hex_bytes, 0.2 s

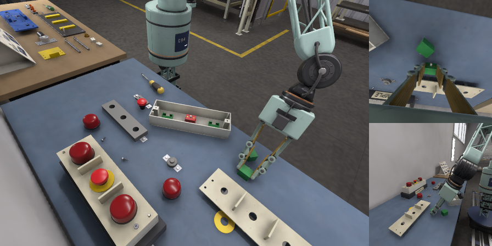R 260 533 305, -32 88 -35, 74 0 -68, 39. Base. Camera 569, 6 74 68, 100 -8 0

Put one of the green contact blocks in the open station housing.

800800800800800800D75800800800
